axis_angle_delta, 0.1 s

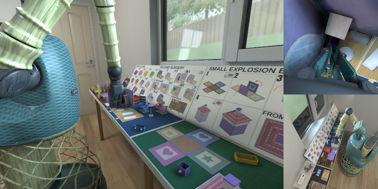R 385 161 29, -6 18 -98, 48 -86 -18, 6. Camera 567 -686 304, -2 97 -24, 100 1 -5

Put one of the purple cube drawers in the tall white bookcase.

position: 0.4 0.3 0.0; rotation: -0.68 -0.25 -0.69 0.3; gripper: 0.4
